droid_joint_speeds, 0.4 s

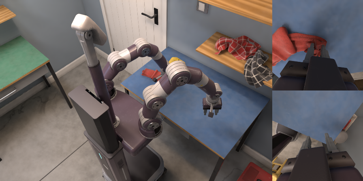R joints 31 10 20 111 8 33 -77, 378 -362 952, 14 1 -99, 63 -78 8, 50. L joints -19 44 23 86 -7 22 -6, 484 50 784, 10 1 -100, -52 -85 -6, 25. Torso joints 661. Base. Camera -384 -659 2066, 41 51 -76, 70 -71 -9

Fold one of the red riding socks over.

[0.00, 0.00, 0.00, 0.00, 0.00, 0.00, 0.00, 0.47, -0.13, -0.04, 0.03, 0.04, -0.04, -0.02, 0.16, 0.68, 0.000, 0.000, 0.000, 0.000]
